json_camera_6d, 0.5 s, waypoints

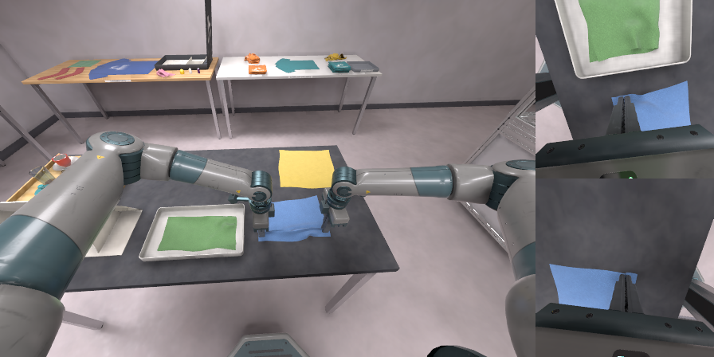R 220 190 751, -1 70 72, 6 72 -69, 2. L -23 203 739, 0 70 71, -5 -71 70, 3. Base. Camera 685, 0 -70 -71
{"right": {"position": [0.220, 0.190, 0.751], "rotation": [0.998, -0.038, 0.045, 0.059, 0.717, -0.695], "gripper": 0.002}, "left": {"position": [-0.023, 0.203, 0.739], "rotation": [-0.999, 0.040, -0.037, -0.055, -0.711, 0.701], "gripper": 0.003}, "base": [0.000, 0.000, 0.000]}

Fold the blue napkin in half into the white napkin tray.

{"right": {"position": [0.222, 0.193, 0.743], "rotation": [0.998, -0.042, 0.042, 0.059, 0.716, -0.696], "gripper": 0.003}, "left": {"position": [-0.023, 0.203, 0.734], "rotation": [-0.998, 0.040, -0.038, -0.055, -0.714, 0.697], "gripper": 0.003}, "base": [0.000, 0.000, 0.000]}
